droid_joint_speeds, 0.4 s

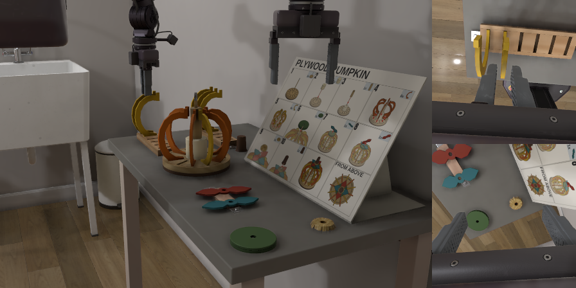R joints 127 46 -136 94 -71 24 -117, 514 -317 1022, 0 0 -100, 93 -38 -1, 95. L joints 112 61 -129 119 -68 0 -36, 398 279 915, 0 0 -100, -1 -100 0, 17. Torso joints 756. Base. Camera -16 -1044 1146, 42 87 -28, 90 -44 0

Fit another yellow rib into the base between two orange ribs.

[0.00, 0.01, 0.00, 0.01, 0.01, -0.01, 0.00, 0.14, -0.29, 0.01, 0.16, -0.08, 0.03, -0.14, -0.06, 1.00, 0.004, 0.000, 0.000, 0.000]
